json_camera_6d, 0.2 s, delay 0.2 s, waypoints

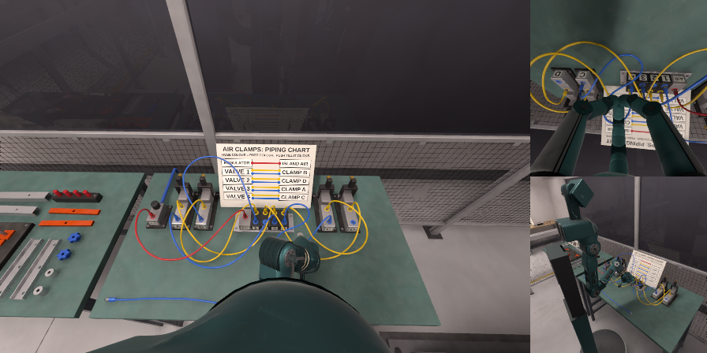R 110 223 686, 9 8 99, -86 -49 12, 1, tips 0 -9 153, 7 4 154, -8 4 154. Base. Head 13 51. Camera 868, 0 -63 -78
{"arm": {"position": [0.110, 0.223, 0.686], "rotation": [-0.497, 0.868, -0.026, -0.863, -0.490, 0.122], "gripper": 0.001, "thumb": [0.000, -0.009, 0.153], "index": [0.007, 0.004, 0.154], "middle": [-0.008, 0.004, 0.154]}, "base": [0.000, 0.000, 0.000], "head": [0.225, 0.889]}

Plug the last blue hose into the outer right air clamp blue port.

{"arm": {"position": [0.125, 0.259, 0.680], "rotation": [-0.355, 0.917, -0.180, -0.913, -0.299, 0.279], "gripper": 0.000, "thumb": [0.000, -0.004, 0.151], "index": [0.000, 0.000, 0.150], "middle": [-0.001, 0.000, 0.150]}, "base": [0.000, 0.000, 0.000], "head": [0.227, 0.889]}
